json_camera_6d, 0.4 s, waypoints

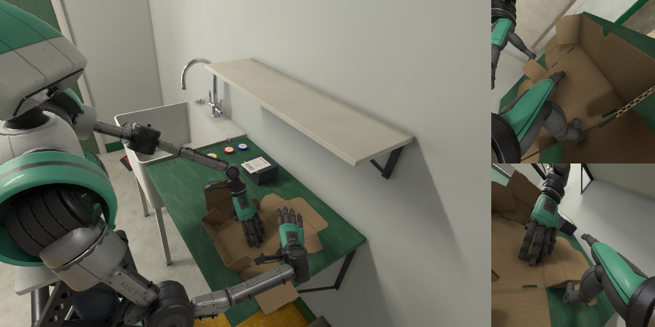R 124 258 925, 0 46 89, 2 -89 46, 96, tips 14 15 107, 27 143 97, 4 154 102, -18 145 98, -39 124 84. L -20 240 1041, -8 75 66, -48 -61 63, 96, tips 16 -16 107, 27 -142 99, 5 -157 97, -18 -144 99, -38 -123 85. Base. Camera 807, 5 -80 -59
{"right": {"position": [0.124, 0.258, 0.925], "rotation": [-1.000, -0.016, 0.005, 0.016, -0.888, 0.460], "gripper": 0.096, "thumb": [0.014, 0.015, 0.107], "index": [0.027, 0.143, 0.097], "middle": [0.004, 0.154, 0.102], "ring": [-0.018, 0.145, 0.098], "little": [-0.039, 0.124, 0.084]}, "left": {"position": [-0.020, 0.240, 1.041], "rotation": [-0.872, 0.272, -0.406, -0.483, -0.608, 0.630], "gripper": 0.096, "thumb": [0.016, -0.016, 0.107], "index": [0.027, -0.142, 0.099], "middle": [0.005, -0.157, 0.097], "ring": [-0.018, -0.144, 0.099], "little": [-0.038, -0.123, 0.085]}, "base": [0.000, 0.000, 0.000]}

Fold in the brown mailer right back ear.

{"right": {"position": [0.111, 0.243, 0.950], "rotation": [-0.999, -0.038, -0.026, 0.027, -0.943, 0.333], "gripper": 0.096, "thumb": [0.016, 0.016, 0.107], "index": [0.027, 0.144, 0.096], "middle": [0.003, 0.153, 0.102], "ring": [-0.018, 0.145, 0.097], "little": [-0.039, 0.124, 0.084]}, "left": {"position": [-0.025, 0.251, 1.053], "rotation": [-0.872, 0.260, -0.415, -0.477, -0.646, 0.596], "gripper": 0.096, "thumb": [0.015, -0.016, 0.107], "index": [0.026, -0.136, 0.105], "middle": [0.004, -0.154, 0.102], "ring": [-0.018, -0.139, 0.104], "little": [-0.038, -0.123, 0.085]}, "base": [0.000, 0.000, 0.000]}
